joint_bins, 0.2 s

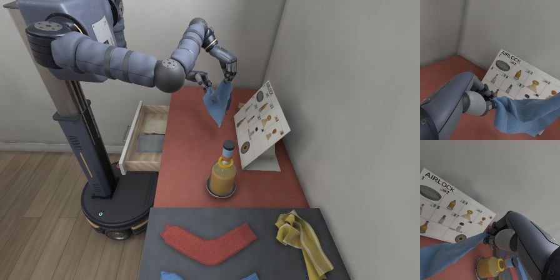R joints 82 11 -80 93 33 -105 82, 598 -9 1140, 16 -16 -98, 95 -24 19, 0, tips 17 45 125, 22 56 127, 4 50 126, -13 47 122, -28 49 109. L joints -7 12 -13 121 -7 -47 88, 532 147 992, 60 -61 -51, -72 -70 -1, 0, tips 15 -38 125, 21 -50 126, 4 -49 126, -12 -47 121, -27 -49 109. Torso joints 808. Base. Camera 492 -847 1572, 5 73 -69, 100 1 8

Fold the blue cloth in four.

132 122 125 122 129 124 124 0 128 128 128 128 128 128 128 128 128 128 128 128 128 128 128 125 121 124 125 111 135 143 0 128 128 128 128 128 128 128 128 128 128 128 128 128 128 128 129 128 128 128
